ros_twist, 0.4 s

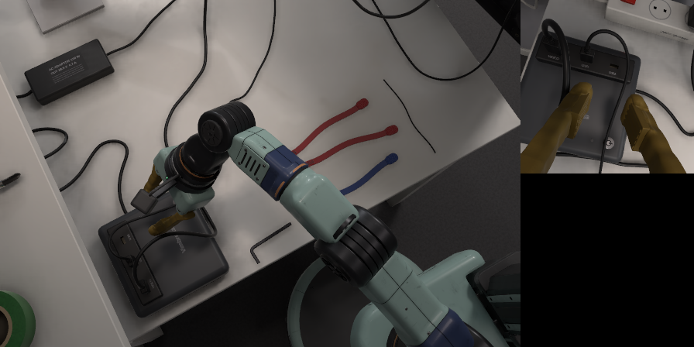R 317 -369 145, 61 3 -79, 2 -100 -2, 29. Camera 252 -177 895, -13 -22 -97, -88 48 1

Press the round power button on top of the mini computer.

twist: {linear: {x: -0.074, y: -0.106, z: -0.095}, angular: {x: -0.24, y: 0.01, z: -0.37}}
gripper: {position: 0.029}
